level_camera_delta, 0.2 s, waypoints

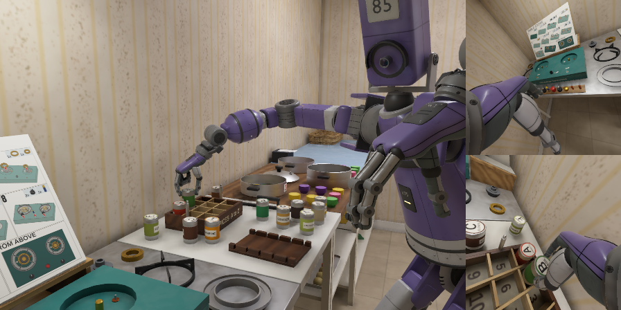R -159 345 1216, 1 100 0, -97 0 -22, 24, tips 15 20 124, 15 74 125, 6 44 63, -10 42 56. L 205 146 424, 0 100 0, 99 0 15, 96, tips 15 12 123, 21 -106 124, 4 -106 125, -13 -107 122. Base. Camera 1292, 0 17 98, 100 1 0

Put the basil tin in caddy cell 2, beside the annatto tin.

R500521500500500500486t501517496i502483496m500500500r500500500 L500500500 B500500500
